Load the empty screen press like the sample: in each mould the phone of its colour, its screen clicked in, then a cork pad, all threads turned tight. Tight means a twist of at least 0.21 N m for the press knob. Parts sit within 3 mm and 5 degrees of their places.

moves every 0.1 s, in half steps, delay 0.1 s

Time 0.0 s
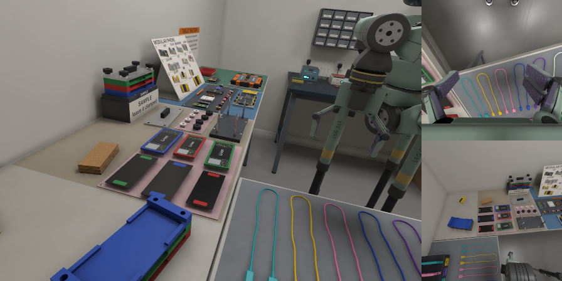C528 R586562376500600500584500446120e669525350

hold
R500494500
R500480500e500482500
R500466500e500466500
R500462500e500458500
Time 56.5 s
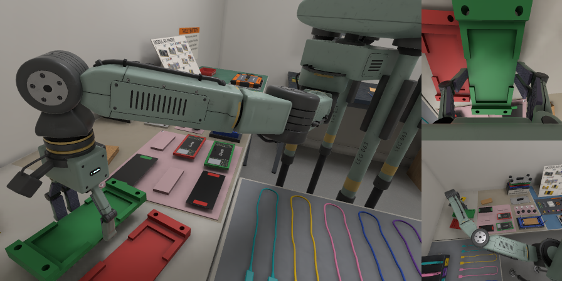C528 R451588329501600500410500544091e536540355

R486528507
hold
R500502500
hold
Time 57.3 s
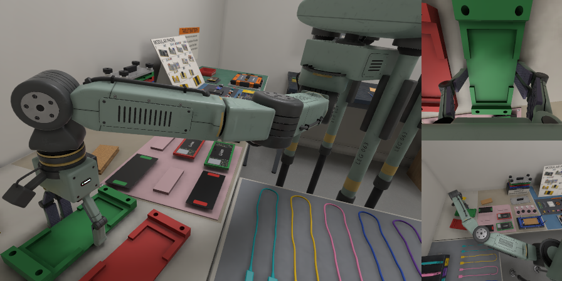C528 R448594330500600500410500544091e535543356

hold
hold
R502502501500498500510
R502502501500498500508
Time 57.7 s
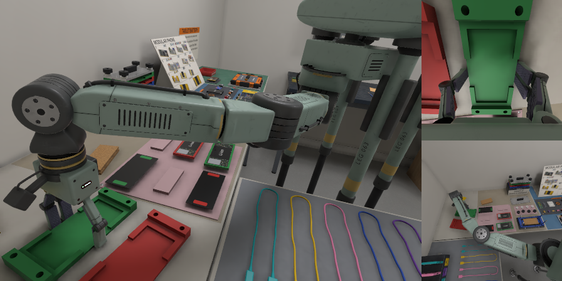C528 R448594330500600500410500543092e535543356

R500502500500500500500
hold
hold
hold
R501476498
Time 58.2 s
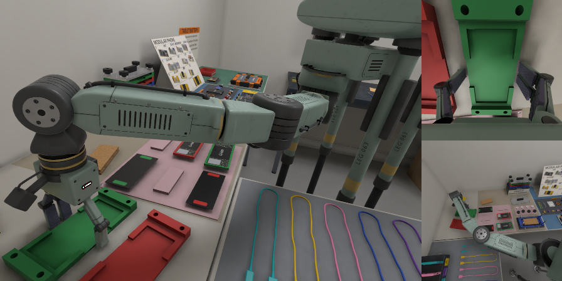C528 R448595330500600500410500544100e535543356

R510454495500500500504
R544450479500502500500e542468478
R579466462500504500500
R601478449500506500500
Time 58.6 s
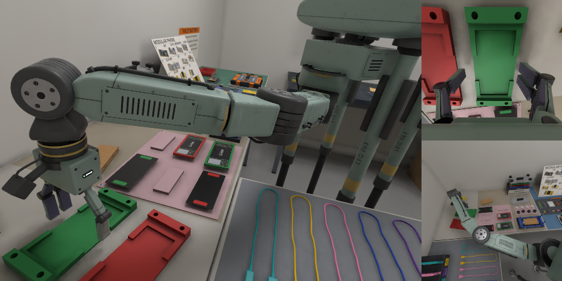C528 R454587327500600499410500544104e543538351

R602482451
R589488457501504498500
R571494466501504498500e562492479
R544506479e539498488
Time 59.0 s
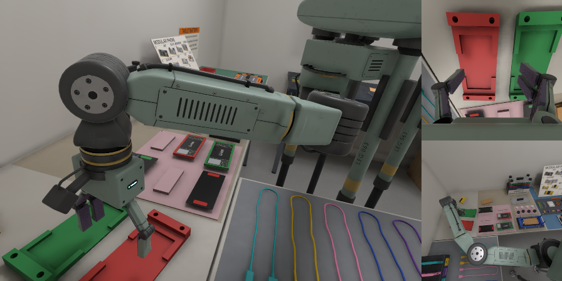C528 R474584317500600500412500548104e561537343

R518512491
R503512500
R500508500
hold
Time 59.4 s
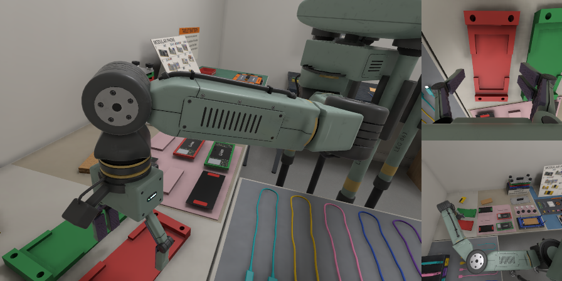C528 R477585316500600500412500548104e563538342

hold
hold
R500512500
R502524501
R502532501
